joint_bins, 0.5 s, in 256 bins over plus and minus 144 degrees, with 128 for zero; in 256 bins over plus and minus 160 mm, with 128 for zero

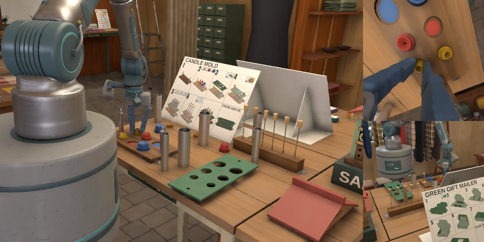R joints -59 54 102 1 24 -12, 311 465 37, -1 0 -100, -94 35 1, 19. Torso joints 283. Base. Camera 60 -791 522, 31 89 -33, 95 -32 3

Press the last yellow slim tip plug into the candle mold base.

128 128 128 128 128 127 97 128 128 128 128
